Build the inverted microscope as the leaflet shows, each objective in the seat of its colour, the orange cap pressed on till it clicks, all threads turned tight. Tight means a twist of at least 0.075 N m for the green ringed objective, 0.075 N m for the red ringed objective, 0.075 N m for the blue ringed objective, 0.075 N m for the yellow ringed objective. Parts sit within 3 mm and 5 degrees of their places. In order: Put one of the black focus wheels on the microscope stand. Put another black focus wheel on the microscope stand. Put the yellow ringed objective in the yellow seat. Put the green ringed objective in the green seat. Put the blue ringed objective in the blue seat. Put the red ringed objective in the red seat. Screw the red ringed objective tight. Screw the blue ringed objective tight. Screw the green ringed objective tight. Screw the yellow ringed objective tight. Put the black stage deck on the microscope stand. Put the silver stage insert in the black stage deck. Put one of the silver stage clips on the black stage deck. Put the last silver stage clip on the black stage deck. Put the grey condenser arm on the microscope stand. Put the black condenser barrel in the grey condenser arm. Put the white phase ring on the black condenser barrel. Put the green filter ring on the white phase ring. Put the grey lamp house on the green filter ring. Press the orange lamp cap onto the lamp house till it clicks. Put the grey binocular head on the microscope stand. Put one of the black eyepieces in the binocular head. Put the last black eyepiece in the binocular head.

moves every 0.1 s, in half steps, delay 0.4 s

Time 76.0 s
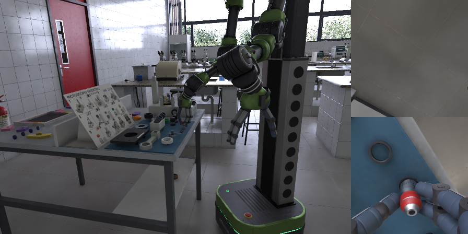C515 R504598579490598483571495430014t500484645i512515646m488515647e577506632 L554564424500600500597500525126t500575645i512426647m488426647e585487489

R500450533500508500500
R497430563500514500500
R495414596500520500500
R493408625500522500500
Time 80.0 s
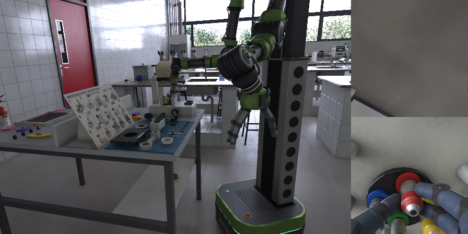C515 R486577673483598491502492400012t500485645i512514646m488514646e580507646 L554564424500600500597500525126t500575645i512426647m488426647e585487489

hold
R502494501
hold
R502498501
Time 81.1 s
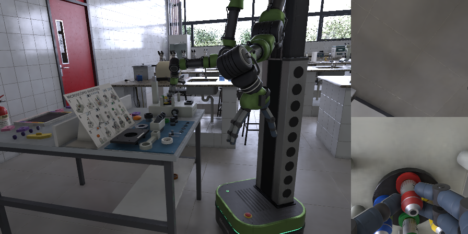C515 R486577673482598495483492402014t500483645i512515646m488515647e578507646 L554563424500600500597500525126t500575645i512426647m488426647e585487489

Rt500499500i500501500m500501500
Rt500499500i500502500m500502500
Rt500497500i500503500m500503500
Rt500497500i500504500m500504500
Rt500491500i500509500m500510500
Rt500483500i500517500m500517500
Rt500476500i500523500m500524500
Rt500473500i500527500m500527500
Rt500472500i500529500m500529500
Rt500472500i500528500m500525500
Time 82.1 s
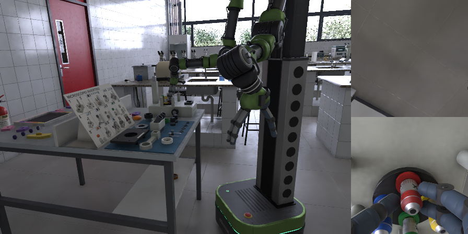C515 R486577673482598495483492402026t500478645i512521646m488521647e578507646 L554563424500600500597500525126t500575645i512426647m488426647e585487489

Rt500477500i500523500m500523500
Ri500514500
Rt500491499i500510499m500512499
hold
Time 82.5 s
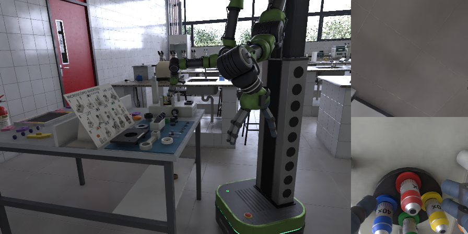C515 R486577673482598495482492402088t500446646i512552647m488552647e578507646 L554563424500600500597500525126t500575645i512426647m488426647e585487489

Ri500506499
Rt500499500i500506498
Ri500507498
R503498500
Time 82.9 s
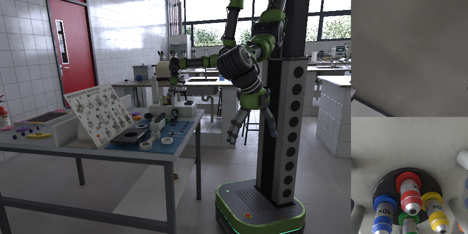C515 R486577673482598495482492402126t500426645i512569648m488572647e578507646 L554563424500600500597500525126t500575645i512426647m488426647e585487489

R503494500i500507497
R503484500i500508497
R503468500
R501458498
R501454496497498500500i500508496
R500458493496498499500
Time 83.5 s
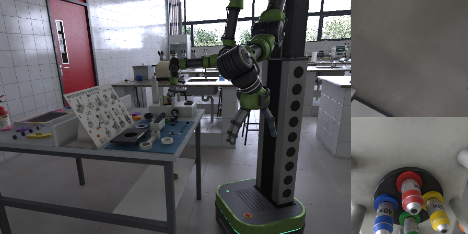C515 R486577673482598495482492402126t500425645i512571648m488575646e578507646 L554563424500600500597500525126t500575645i512426647m488426647e585487489

R499466492494498501500i500502498
R496474492494498501500i500497501
R494480491494498501500i500495502
R496484489493498500500
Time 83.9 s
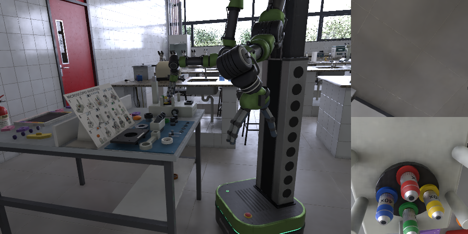C515 R486571673482598495482491402126t500425645i512578645m488575646e579507646 L554563424500600500597500525126t500575645i512426647m488426647e585487489

R494484488493496500500
R494484488
R495486486494496501500
R495488486493498500500
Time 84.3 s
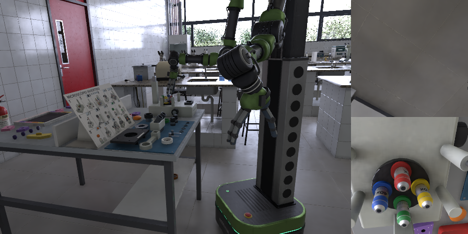C515 R485566671482598492483488402126t500425645i512576646m488575646e578507646 L554564424500600500597500525126t500575645i512426647m488426647e585487489

R494488485493498500500
R494490485493498500500
R493490482492496501500
R495492484492496501500
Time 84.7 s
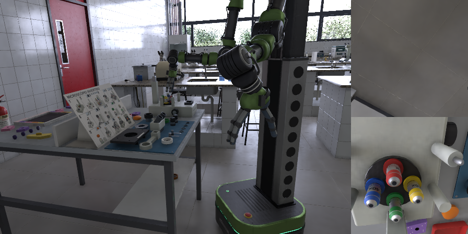C515 R484564668482598488485485402126t500425645i512574646m488575646e577507646 L554563424500600500597500525126t500575645i512426647m488426647e585487489

R492492484492496501500
R492494484493498500500
R492496484493498500500
R493498482493498500500
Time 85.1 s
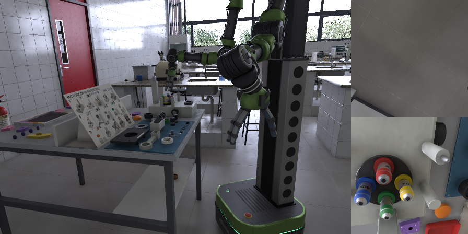C515 R483563666482597484487481403126t500425645i512574646m488575646e576507646 L554564424500600500597500525126t500575645i512426647m488426647e585487489

R493498482492496501500
R493500482492496501500
R493502482492496501500
R493504482493498500500
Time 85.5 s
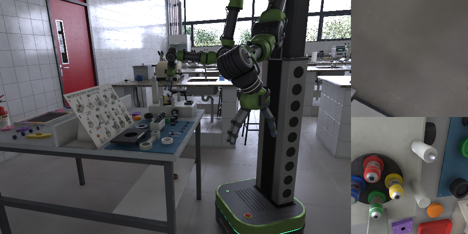C515 R481562663482596479488477403126t500425645i512574646m488575646e575507646 L554563424500600500597500525126t500575645i512426647m488426647e585487489

R495504484493498500500
R495504486493498500500
R496504489
hold
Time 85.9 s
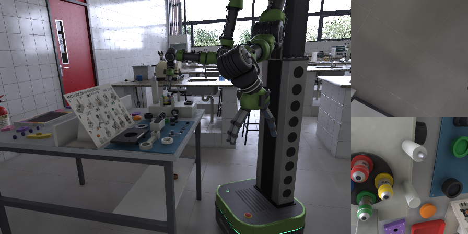C515 R480562659482595475490473404126t500425645i512574646m488575646e574506646 L554563424500600500597500525126t500575645i512426647m488426647e585487489

R498500499497498500500
R502500501
hold
R502500501500500500500
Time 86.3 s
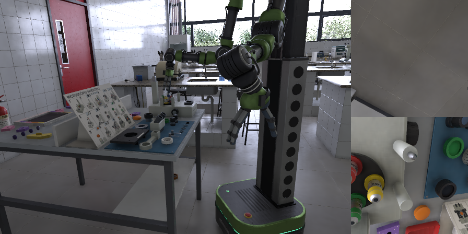C515 R479563657483594471491470405126t500425645i512574646m488575646e573506646 L554564424500600500597500525126t500575645i512426647m488426647e585487489

hold
R502502501
R502514501
R500526503
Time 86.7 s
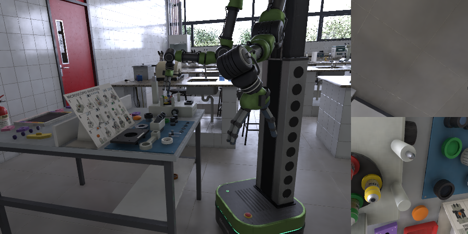C515 R479563656483594470492469405126t500425645i512574646m488575646e573506646 L554563424500600500597500525126t500575645i512426647m488426647e585487489

R500538503
R502540504
R506536505
R510528507
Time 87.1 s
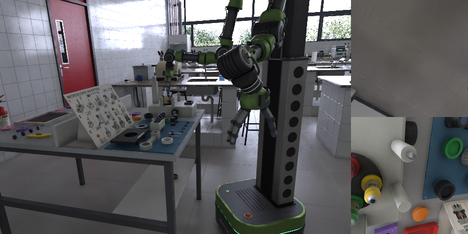C515 R479565656483594471492469405126t500425645i512574646m488575646e573506646 L554564424500600500597500525126t500575645i512426647m488426647e585487489

R518516509
R527506510
R530502510
R534500508
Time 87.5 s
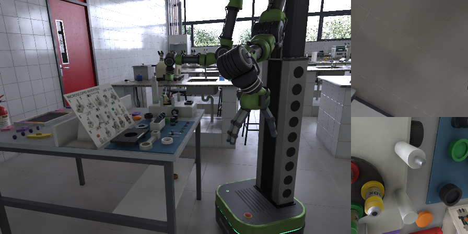C515 R479571657483594471492469405126t500425645i512574646m488575646e573506646 L554563424500600500597500525126t500575645i512426647m488426647e585487489

R535500504
R535500496
R530500487t500504502
R523500482t500506503
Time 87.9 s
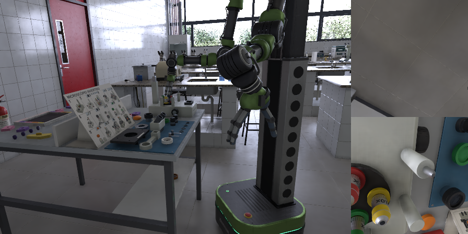C515 R483572658483594471493469405126t500422644i512574646m488575646e577507646 L554563424500600500597500525126t500575645i512426647m488426647e585487489

R515500476
R506500475t500508503
R496500472t500509503
R488498473t500509504
